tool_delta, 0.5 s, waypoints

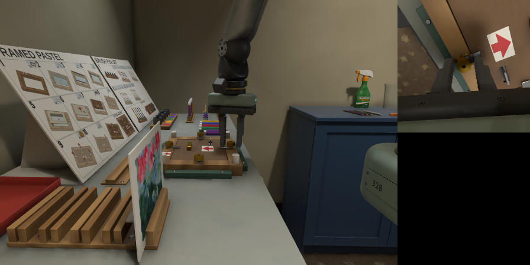R 82 174 628, 0 100 0, -94 0 35, 30. Base. Camera 219, 0 23 97, 100 0 0

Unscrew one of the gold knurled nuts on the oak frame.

R499500500500501633500
